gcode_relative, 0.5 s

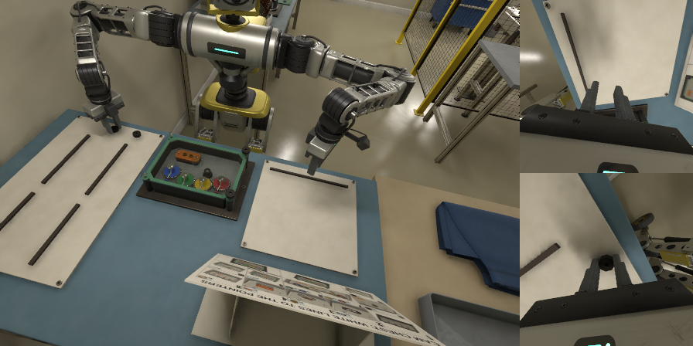R 252 -376 16, 0 0 -100, -92 38 0, 25. L 373 323 154, 0 0 -100, 90 -43 0, 28. Base. Camera 873 196 692, -63 -3 -77, -17 98 11

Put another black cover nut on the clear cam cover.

T1 G91 G1 X14.3 Y15.9 Z73.5 A0.0 B-0.2 C9.8 S17.2
